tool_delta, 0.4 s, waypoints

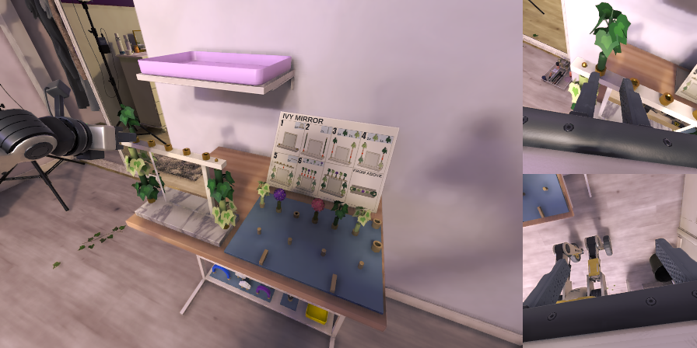R 405 103 129, 0 100 0, 93 0 -36, 110. L -334 229 486, 11 43 90, 99 1 -12, 28. Base. Head 21 35. Camera 516, 0 57 82, 100 0 0

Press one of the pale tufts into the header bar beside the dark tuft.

R500500500 L488654464497499502500 B500500500 E500500
